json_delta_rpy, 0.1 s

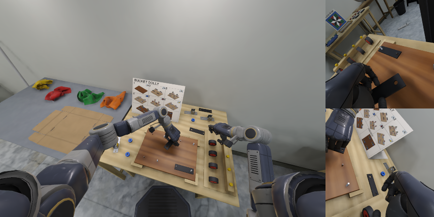R 410 -308 160, 0 1 -100, 91 43 0, 27, tips 16 18 107, 16 76 107, 6 44 74, -10 40 66, -22 39 59. L 418 -57 67, -3 3 -100, 64 77 0, 16, tips 17 -25 107, 18 -67 108, 6 -45 64, -10 -42 56, -22 -42 51. Base. Head 0 49. Camera 112 -1 758, 66 0 -75, 0 -100 0

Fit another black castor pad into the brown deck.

{"left": {"position": {"x": 0.4, "y": -3.8, "z": 0.4}, "rotation": {"roll": 0.1, "pitch": 0.0, "yaw": 4.0}, "grip": 0.01}}
